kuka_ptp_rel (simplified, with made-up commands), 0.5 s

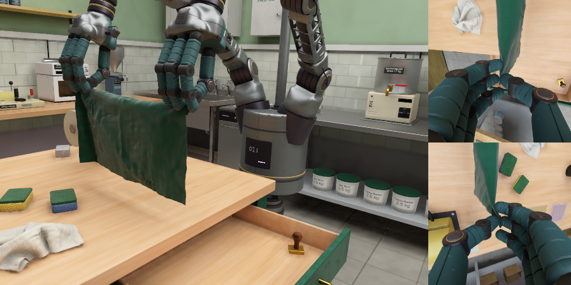R joints -10 48 -6 49 -18 65 7, 976 -196 1210, 34 0 -94, 94 0 34, 0, tips 0 -16 232, 37 2 233, 0 12 237, -37 2 233. L joints -5 46 -5 50 -19 65 4, 973 262 1206, 34 1 -94, -94 0 -34, 0, tips 0 15 231, 37 -5 233, 0 -13 235, -37 -1 233. Torso joints 101. Camera 1577 843 1308, -76 -60 -24, -63 78 4

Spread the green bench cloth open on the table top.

R: PTP_REL {A1 0.15, A2 -1.00, A3 -0.32, A4 4.79, A5 -0.16, A6 -2.64, A7 0.74}
R: GRIP(0.3)
L: PTP_REL {A1 0.39, A2 -1.03, A3 -0.23, A4 4.72, A5 0.01, A6 -2.56, A7 0.61}
